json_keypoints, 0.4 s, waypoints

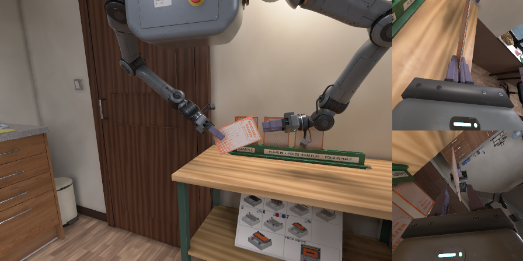R 245 -242 980, -1 99 -15, -90 5 43, 44. L 235 -58 935, -29 -80 -52, -90 5 42, 7. Base. Camera -692 -223 1164, 94 28 -21, 28 -96 -3
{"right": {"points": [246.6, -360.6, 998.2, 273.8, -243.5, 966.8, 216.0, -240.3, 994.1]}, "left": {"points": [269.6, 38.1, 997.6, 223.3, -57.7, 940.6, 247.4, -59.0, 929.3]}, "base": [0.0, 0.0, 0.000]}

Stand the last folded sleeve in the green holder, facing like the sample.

{"right": {"points": [246.6, -295.9, 986.2, 265.7, -178.3, 959.9, 226.0, -175.8, 978.9]}, "left": {"points": [269.6, 38.1, 997.6, 226.3, -57.9, 939.2, 244.4, -58.9, 930.7]}}
